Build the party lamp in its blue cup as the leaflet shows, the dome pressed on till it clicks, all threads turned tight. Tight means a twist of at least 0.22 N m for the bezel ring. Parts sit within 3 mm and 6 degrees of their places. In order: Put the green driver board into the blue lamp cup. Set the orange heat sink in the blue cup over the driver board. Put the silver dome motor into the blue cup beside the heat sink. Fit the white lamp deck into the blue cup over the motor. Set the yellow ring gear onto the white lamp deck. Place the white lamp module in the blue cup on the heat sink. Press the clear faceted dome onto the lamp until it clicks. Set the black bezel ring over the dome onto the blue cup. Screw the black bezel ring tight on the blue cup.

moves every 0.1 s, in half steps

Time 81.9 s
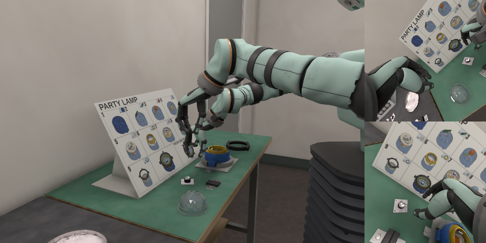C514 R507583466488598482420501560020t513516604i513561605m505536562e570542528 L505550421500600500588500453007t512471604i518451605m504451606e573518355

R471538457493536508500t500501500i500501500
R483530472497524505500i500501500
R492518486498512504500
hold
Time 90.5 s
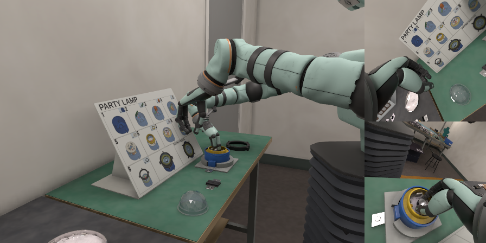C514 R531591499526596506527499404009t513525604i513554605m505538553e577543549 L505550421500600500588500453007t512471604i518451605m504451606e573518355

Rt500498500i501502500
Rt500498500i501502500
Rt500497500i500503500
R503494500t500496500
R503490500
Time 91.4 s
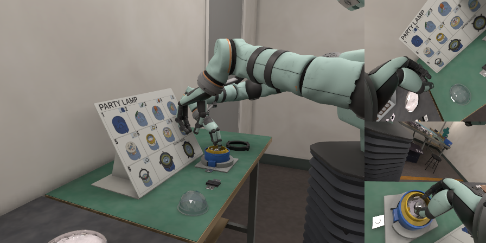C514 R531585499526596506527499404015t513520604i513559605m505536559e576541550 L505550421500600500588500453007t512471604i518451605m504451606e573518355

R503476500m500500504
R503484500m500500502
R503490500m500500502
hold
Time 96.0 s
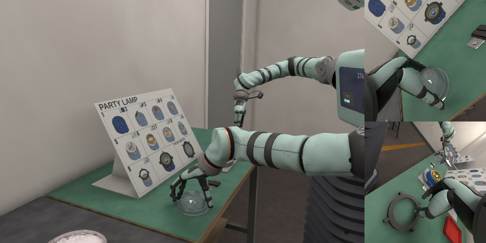C514 R562580546500600500456500410015t513520604i513559605m506536563e636519594 L505599422500600500588500453081t513510604i518415606m503412605e576544358

Li500502500m500506501
Lt500493500i500495498m500506500
Li500493498m500505500
Lt500499500m500505500
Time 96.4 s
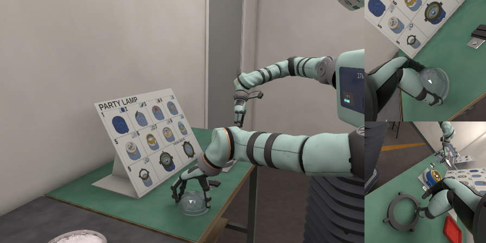C514 R562580546500600500456500410015t513520604i513559605m506536563e636519594 L505599422500600500588500453073t513503604i518417606m503420605e576544358

Lm500501500
L503496498500498500500t500490501i500502500m500503500
hold
L502498499
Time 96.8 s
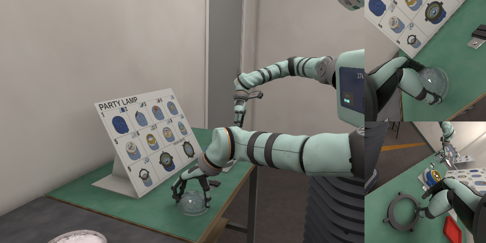C514 R562580546500600500456500410015t513520604i513559605m506536563e636519594 L505599422500600500589500453070t513501604i518417606m503420605e577544358

Lm500504500
L502494499t499490501i500501500
L502478499t500489501i500502500m500505500
L504460505t500487501i500503501
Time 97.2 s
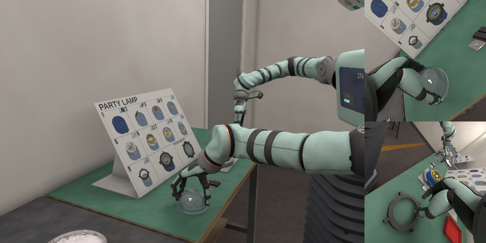C514 R562580546500600500456500410015t513520604i513559605m506536563e636519594 L505597422500600500589500454070t513501604i518418606m503421605e576543358

L510440523
L516428543t500485501i500503501m500506500
L526430571t500484501i500505501m500507500
L534438595
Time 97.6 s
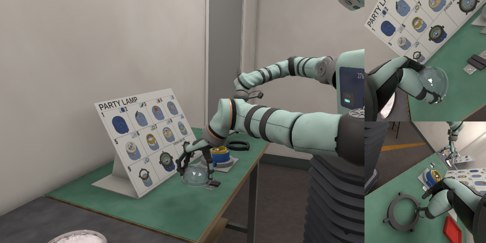C514 R562580546500600500456500410015t513520604i513559605m506536563e636519594 L509583434500600500589500454068t513500605i518418606m503420605e572538360

L540450609t500483500i499507501m500508500
L541458613
L541466613t500481500i499508502m501510500
L541472616
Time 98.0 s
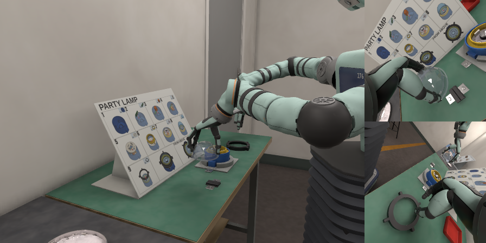C514 R562580546500600500456500410015t513520604i513559605m506536563e636519594 L518575459500600499589499454068t513499605i517418606m503420605e564535375

L541474616t500479500i500510502
L542478615
L542482615t500478499i499511502m500511499
L541488613
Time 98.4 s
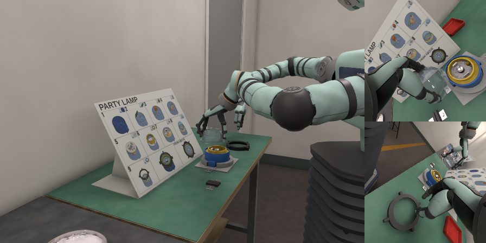C514 R562580546500600500456500410015t513520604i513559605m506536563e636519594 L526571485501600499589499454067t513500605i518419607m503421605e559533398

L537500598
L531512578
L518522545
L507528515
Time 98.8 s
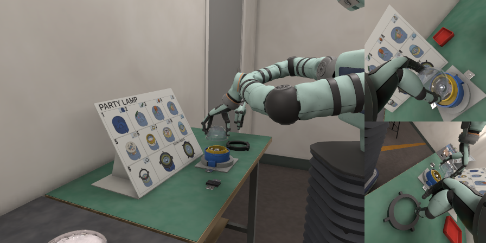C514 R562580546500600500456500410015t513520604i513559605m506536563e636519594 L532575500501600499589499454067t513500605i517419607m503421605e560534414

L502518499
hold
hold
hold
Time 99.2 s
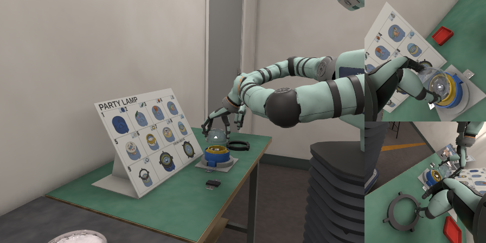C514 R562580546500600500456500410015t513520604i513559605m506536563e636519594 L532577500500600500589499453067t513500605i517419607m503421605e561535415

L503506495501498502500
L507516492501494502500
L505522493
L502524496e502508503
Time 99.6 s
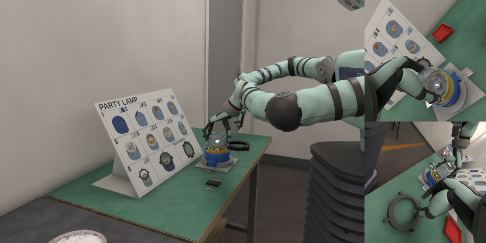C514 R562580546500600500456500410015t513520604i513559605m506536563e636519594 L532581499500600500590500456067t513500605i517419607m503421605e561538414

L502518499
L502508499
L503502498
hold
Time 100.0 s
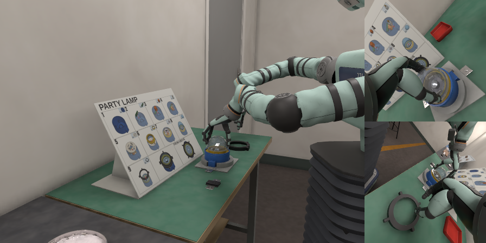C514 R562580546500600500456500410015t513520604i513559605m506536563e636519594 L532584499500600500590500456067t513500605i517419607m503421605e562538414

hold
L500498497
L500502497
L503504498500498500500
L503504498
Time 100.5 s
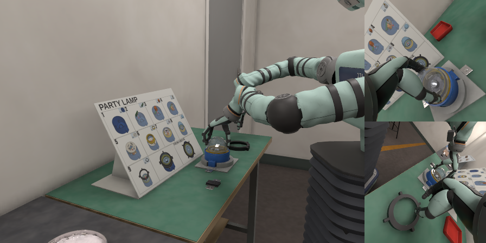C514 R562580546500600500456500410015t513520604i513559605m506536563e636519594 L532585499500600500590500456067t513500605i517419607m503421605e562539414

L500504497
L500504497
L503502498
L503502498
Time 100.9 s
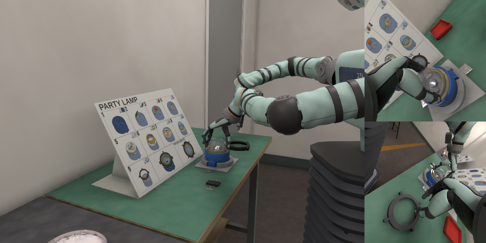C514 R562580546500600500456500410015t513520604i513559605m506536563e636519594 L532586499500600500590500457067t513500605i517419607m503421605e562540414

L502502499
hold
L502502499
hold
hold
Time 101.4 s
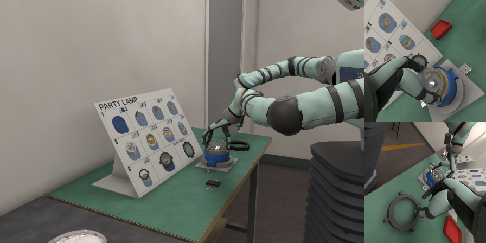C514 R562580546499600500456500410015t513520604i513559605m506536563e636519594 L532587499500600500590500457068t513500605i517419607m503421605e562540414

Lt500472498i499511501m502511499
L502504496t501469497i499514501m502512499
L502508496t501468497
L500510497i499515502m501513500
L500512497
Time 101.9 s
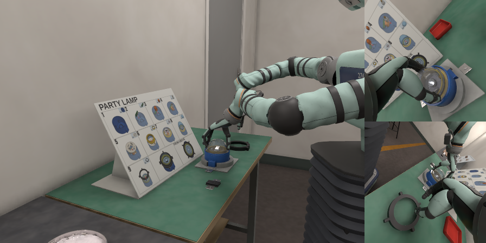C514 R562580546499600500456500410015t513520604i513559605m506536563e636519594 L532587499500600500590500457067t513499605i517419606m503421605e562540414

L500514497
L499516498
L500518497t502468497i500517502m500511500
L500518497
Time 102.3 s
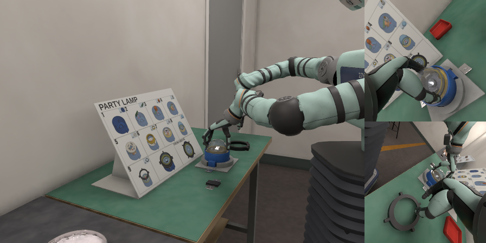C514 R562580546499600500456500410015t513520604i513559605m506536563e636520594 L532587499499600500590501457066t512499605i517419607m503422605e562541415

L500520497
hold
L500516497
L500510497
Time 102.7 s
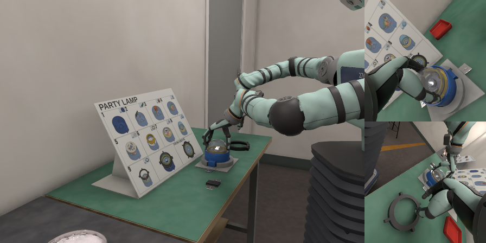C514 R563580546499600500456500410015t513520604i513559605m506536563e635520594 L532587499499600500590501457066t512499605i518419607m503422605e562541415

L500506497
L500502497
hold
hold
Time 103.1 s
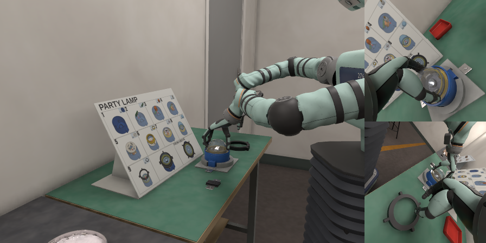C514 R562580546499600500456500410015t513520604i513559605m506536563e636520594 L532587499500600500590500457066t512499605i518419607m503422605e562541414

hold
L500502497t501482500i500509502m500506500
L500500497t500499500i500501500m500501500
L500496497t500501500i500499500m500499500
L502492499t500501500i500499500m500498500
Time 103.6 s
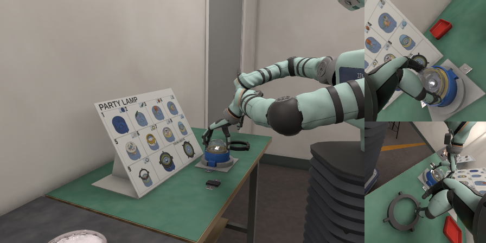C514 R562580546500600500456500410015t513520604i513559605m506536563e636519594 L532587499500600500590500457070t512501604i518418606m503421605e562540414

L503480498t500501500m500497500
R503496498 L503468498t500502500m500497500
L503462498t500505500i500499500m500495500
L503462498t500505500i500496499m500494500
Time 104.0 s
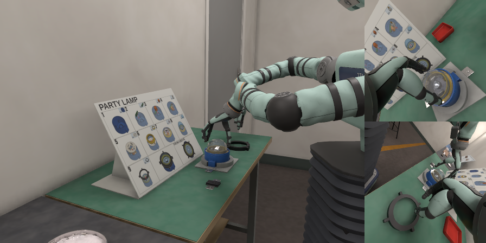C514 R562580546499600500456500410015t513520604i513559605m506536563e636519594 L532580499500600500590500457076t512505605i518417606m503416605e561538414

L503470498t500504500i500495499m500496500
L502480499
L502488499i500499500
hold
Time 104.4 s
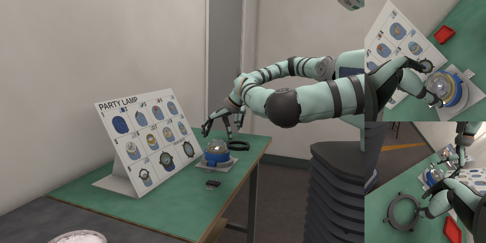C514 R562580546500600500456500410015t513520604i513559605m506536563e636519594 L532577499500600500590500457081t512508604i518414605m503414605e561535414

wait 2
Rt500498500i499503500
Rt499487502i499517500m499504511
Rt499469498i500533494m498521528
Rt499458489i502539489m496555532
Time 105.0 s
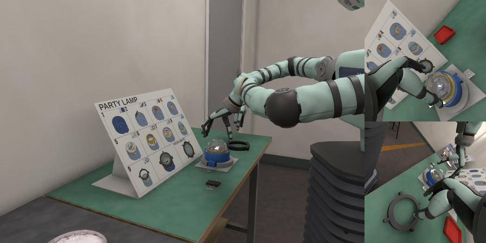C514 R562580546500600500456500410038t512507606i512575605m505540575e636519594 L532577499500600500590500457081t512508604i518414605m503414605e561535414

Rt499464485i504532487m498567517
Rt499477486i505521489m500551502
Rt501489491i504511493
Ri502505496m501510495
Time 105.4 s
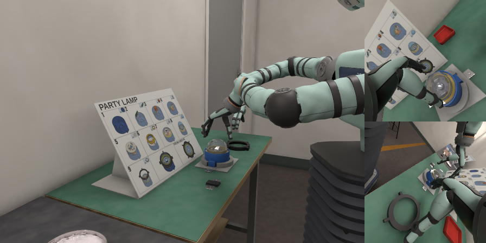C514 R562580546500600500456500410081t512471591i517608591m503605594e636519594 L532577499500600500590500457081t512508604i518414605m503414605e561535414

hold
R503498498t500504504i500495504m500497504 L502490496
R503502498i500495504m500496504 L502474493
R502514499i500496504m500495504 L501462476500502500500
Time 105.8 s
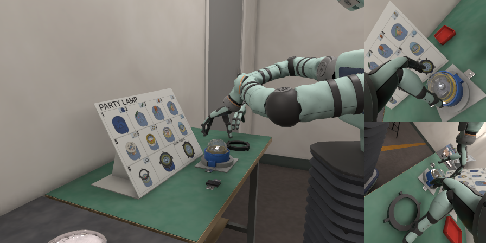C514 R562581546500600500456500410081t513472592i518606593m503606595e636520594 L532575499500600500590500457081t512508604i518414605m503414605e560534414

R502536499t500503502i500496504m500496503 L501458453500504500500
R502544496i500496503 L498460430500506500500
R502532496t500502501e493524498 L498464410502508499500
R502518499t500502501m500499500 L499472399500508497500
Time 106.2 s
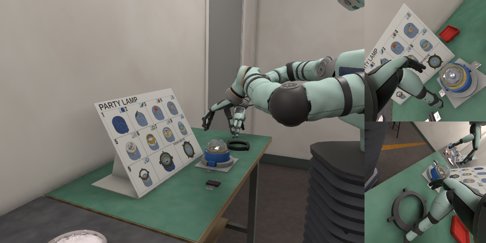C514 R562589546500600500456500410081t513475594i518602596m503603598e635525594 L531567485499600501588501453081t512508604i518414605m503414605e559531399

Ri500497502m500498501 L498480394499508498500
R503498498t500500501i500501500m501500500 L498488394499508498500
Rt500501501i500498501m500499501 L498494394499508498500
Rt500506503i500496502m500498501 L497502403499508498500
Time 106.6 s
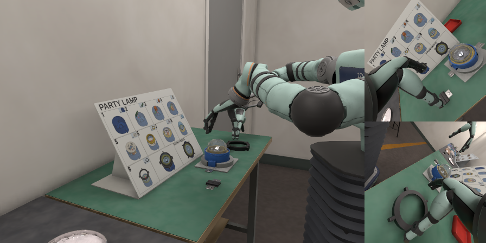C514 R562590546500600500456500410081t513476596i518601597m504602598e635526594 L531564462500600501585501447081t512508604i518414605m503414605e563531376

Rt500501500i500501499m500501499 L497512416499506498500
Rm500501499 L498518436
L501520459500502500500
L503514478
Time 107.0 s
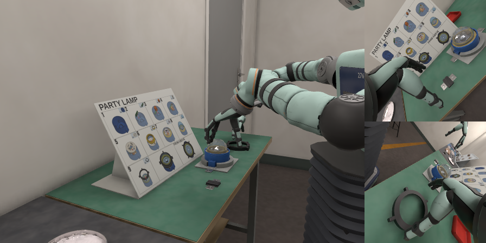C514 R562590546500600500456500410081t513478596i518602597m504602598e635526594 L530568448500600501583500444081t512508604i518414605m503414605e569533363

hold
hold
L502498499
hold
R502502499
